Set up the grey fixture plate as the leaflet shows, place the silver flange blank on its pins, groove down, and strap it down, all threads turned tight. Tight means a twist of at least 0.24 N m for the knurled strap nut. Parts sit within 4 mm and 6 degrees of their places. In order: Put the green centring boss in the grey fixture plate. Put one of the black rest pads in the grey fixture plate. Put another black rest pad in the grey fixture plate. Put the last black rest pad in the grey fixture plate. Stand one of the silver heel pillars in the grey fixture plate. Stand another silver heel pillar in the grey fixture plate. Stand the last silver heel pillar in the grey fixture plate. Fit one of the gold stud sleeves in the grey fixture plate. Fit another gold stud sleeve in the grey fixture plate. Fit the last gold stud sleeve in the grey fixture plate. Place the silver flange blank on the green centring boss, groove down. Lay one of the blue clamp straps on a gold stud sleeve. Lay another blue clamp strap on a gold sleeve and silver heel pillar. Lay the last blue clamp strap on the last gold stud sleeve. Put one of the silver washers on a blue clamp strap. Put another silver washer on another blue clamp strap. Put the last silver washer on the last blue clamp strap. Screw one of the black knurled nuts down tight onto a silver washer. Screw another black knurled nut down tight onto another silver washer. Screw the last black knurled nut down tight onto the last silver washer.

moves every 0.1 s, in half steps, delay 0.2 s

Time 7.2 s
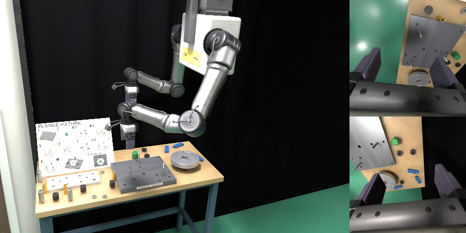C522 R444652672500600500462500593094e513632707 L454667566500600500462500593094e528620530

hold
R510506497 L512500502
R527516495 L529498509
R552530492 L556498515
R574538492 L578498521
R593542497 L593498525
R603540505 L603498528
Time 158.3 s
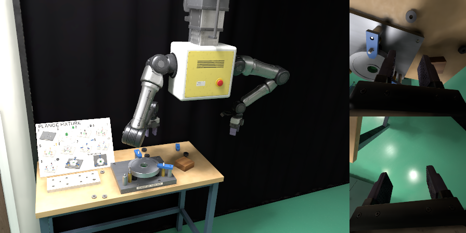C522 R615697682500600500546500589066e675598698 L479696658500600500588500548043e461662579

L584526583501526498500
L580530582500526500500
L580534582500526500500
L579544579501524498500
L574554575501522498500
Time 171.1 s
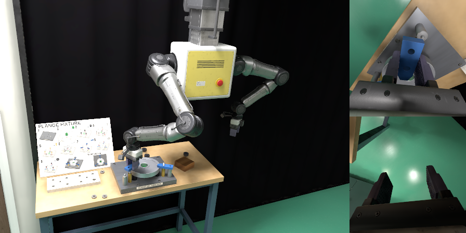C522 R615698682500600500546500589066e675598698 L459708579500600500421500561029e526629546

L488516508
L497514503
L499508502
hold
hold
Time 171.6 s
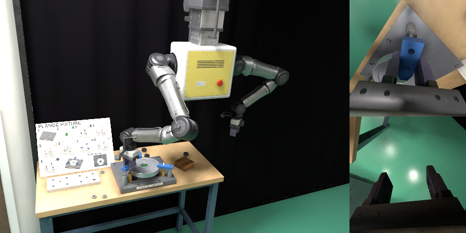C522 R615698682500600500546500589066e675598698 L454711582501600499421501561029e521634548

L498512499
L500524500
L500534500
L500540500
L500544500
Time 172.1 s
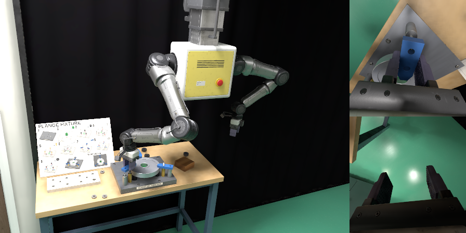C522 R615698682500600500546500589066e675598698 L454712583501600500421501561029e521635548

L502542501
hold
L503500503500500500500
R503498503
hold
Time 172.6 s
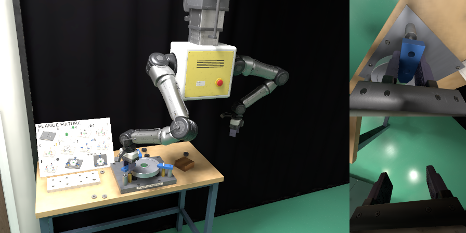C522 R615698682500600500546500589066e675599698 L454713582501600500421501561029e521635548

L498500499
hold
L498498499
L498496499
L498492499
L497492497
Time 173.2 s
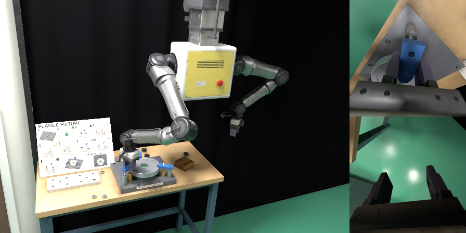C522 R615698682500600500546500589066e675598698 L454713583501600500421501561029e521635548

L496494494499500502500
L496500494
L499504497
L500508500
L500510500
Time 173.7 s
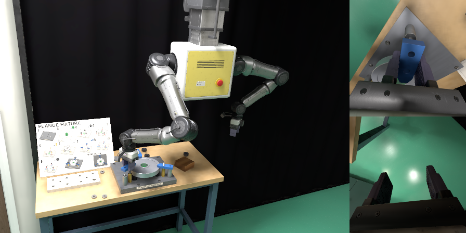C522 R615698682500600500546500589066e675598698 L454712582500600499421501561029e521635548

hold
hold
hold
L500512500
L500524500
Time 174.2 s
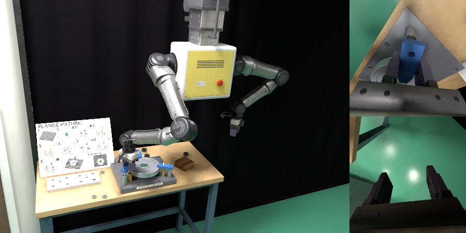C522 R615698682500600500546500589066e675598698 L454714582500600499421501561029e521636548

L499526502
L500520500
L500516500
L500512500
L500506500
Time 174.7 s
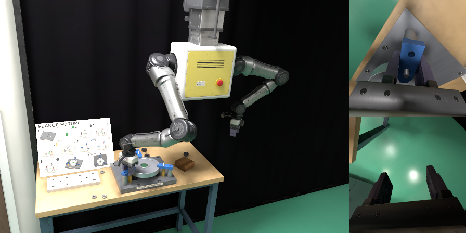C522 R615698682500600500546500589066e675598698 L454720582500600499421501561029e520638550

hold
hold
L500500500
hold
hold
L500502500500500500510
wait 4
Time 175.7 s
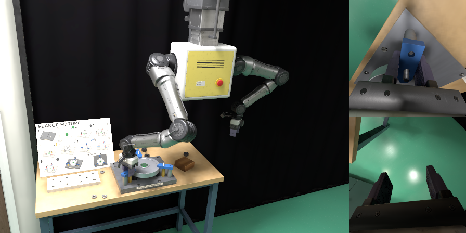C522 R615698682500600500546500589066e675598698 L454721582500600500421500561032e520638550

hold
L500488500
L500466500
L496452494500504500500
L487448489500510500500
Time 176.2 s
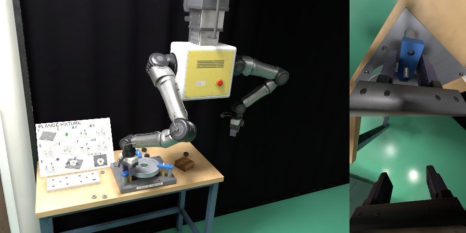C522 R615698682500600500546500589066e675598698 L454719582500600500421500561039e520638550

L471458476500524500500e475476469
L452478458500544500500e467490479
L434498443500558500500e460506487
L425512437500564500500e452516492
L424528435500568500500e448528502
